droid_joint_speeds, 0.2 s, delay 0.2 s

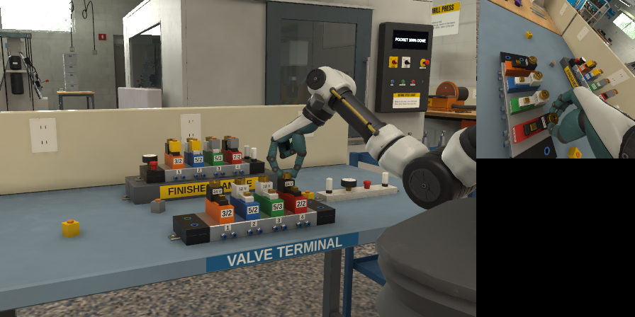R joints 41 14 89 29 -93 -19, 602 -279 116, 0 0 -100, 91 41 0, 17, tips 13 31 124, 24 63 125, 6 64 125, -10 42 57, -22 42 51. Torso joints 354. Base. Camera -49 490 323, 72 -67 -17, -68 -73 0

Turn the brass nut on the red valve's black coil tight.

[0.11, -0.53, -0.38, -1.67, -0.01, 1.62, 0.98, 0.000, 0.000, 0.000, 0.000, 0.000, 0.000, 0.000, 0.000, 0.000, 0.000, 0.000, 0.000, 0.000, 0.000, 0.000, 0.000, 0.000, 0.000, 0.00]
